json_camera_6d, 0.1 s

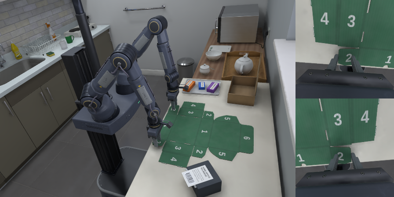R 55 238 1197, 14 82 55, -37 56 -74, 41. L 180 47 1449, 15 82 55, -36 56 -74, 41. Base. Camera 899, -14 -82 -55
{"right": {"position": [0.055, 0.238, 1.197], "rotation": [0.919, 0.098, -0.383, -0.369, 0.558, -0.743], "gripper": 0.041}, "left": {"position": [0.180, 0.047, 1.449], "rotation": [0.920, 0.094, -0.381, -0.365, 0.565, -0.740], "gripper": 0.041}, "base": [0.000, 0.000, 0.000]}

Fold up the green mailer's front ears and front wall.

{"right": {"position": [0.057, 0.214, 1.196], "rotation": [0.919, 0.097, -0.382, -0.367, 0.565, -0.739], "gripper": 0.040}, "left": {"position": [0.171, 0.039, 1.428], "rotation": [0.920, 0.094, -0.380, -0.364, 0.566, -0.740], "gripper": 0.040}, "base": [0.000, 0.000, 0.000]}
